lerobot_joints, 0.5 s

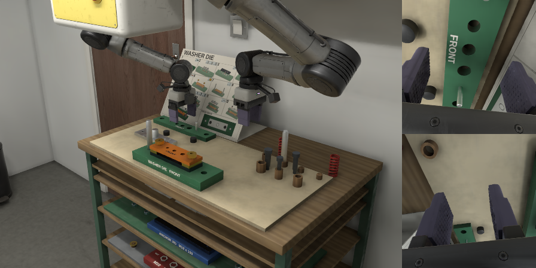R joints 40 40 -81 114 46 -84 -16, 353 -150 169, -1 0 -100, -100 1 1, 44. L joints 37 38 -79 90 48 -68 -34, 418 212 70, 0 0 -100, 100 0 0, 82. Torso joints 591. Base. Camera -620 -875 635, 66 64 -39, 69 -73 -1
{"right_j1.pos": 40.1, "right_j2.pos": 40.2, "right_j3.pos": -80.7, "right_j4.pos": 114.3, "right_j5.pos": 46.4, "right_j6.pos": -83.6, "right_j7.pos": -16.3, "right_grip.pos": 46, "left_j1.pos": 37.3, "left_j2.pos": 38.3, "left_j3.pos": -79.2, "left_j4.pos": 89.8, "left_j5.pos": 48.1, "left_j6.pos": -68.1, "left_j7.pos": -34.5, "left_grip.pos": 87, "t1.pos": 591.5, "forward.pos": 0.0, "left.pos": 0.0, "turn_left.pos": 0.0}

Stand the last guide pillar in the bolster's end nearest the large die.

{"right_j1.pos": 42.8, "right_j2.pos": 48.8, "right_j3.pos": -77.2, "right_j4.pos": 104.4, "right_j5.pos": 54.6, "right_j6.pos": -75.2, "right_j7.pos": -32.8, "right_grip.pos": 46, "left_j1.pos": 37.3, "left_j2.pos": 38.4, "left_j3.pos": -79.2, "left_j4.pos": 89.8, "left_j5.pos": 48.1, "left_j6.pos": -68.2, "left_j7.pos": -34.5, "left_grip.pos": 87, "t1.pos": 591.4, "forward.pos": 0.0, "left.pos": -0.1, "turn_left.pos": 0.0}
